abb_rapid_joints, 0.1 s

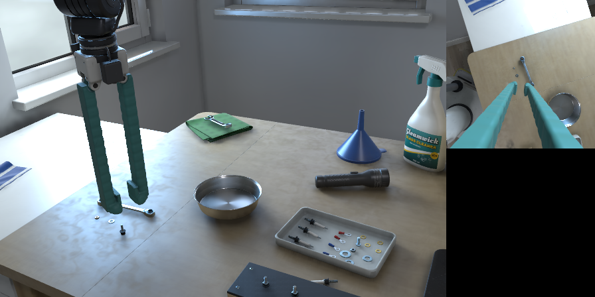R joints -56 0 124 3 53 124, 335 438 79, 0 6 -100, 93 36 2, 28. Torso joints 154. Camera 335 -423 569, 22 88 -43, 96 -27 -6
MoveAbsJ [-56.3,-0.5,124.0,2.5,53.4,124.0], vmax, fine, tool0;
g_MoveTo 27.8;
Set_torso [153.8];

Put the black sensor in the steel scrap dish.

MoveAbsJ [-58.1,-0.1,125.1,0.2,54.8,126.8], vmax, fine, tool0;
